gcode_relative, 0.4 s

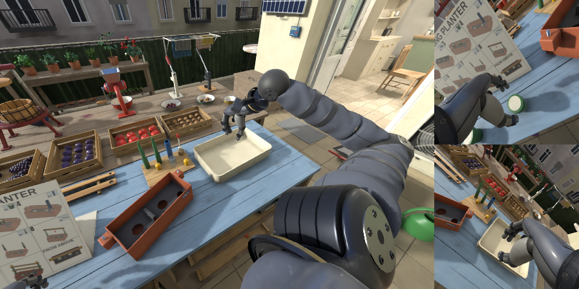R 388 -430 338, 0 0 -100, 99 -10 0, 30, tips 15 24 125, 23 69 125, 6 69 125, -10 40 66, -22 39 59. L 491 228 77, 0 0 -100, -97 26 0, 66, tips 15 -7 124, 24 -87 126, 6 -87 125, -10 -40 66, -21 -39 60. Base. Head -46 40. Camera 109 -61 680, 53 -55 -65, -72 -69 0

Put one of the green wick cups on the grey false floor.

T1 G91 G1 X0.0 Y0.0 Z0.0 A0.0 B0.0 C0.0 S30.7
T2 G91 G1 X-2.6 Y-1.2 Z-13.7 A0.0 B0.0 C0.0 S59.8
T2 M100 (thumb) -0.1 -5.3 0.0
T2 M100 (index) 0.1 2.7 0.0
T2 M100 (middle) 0.0 3.5 0.0
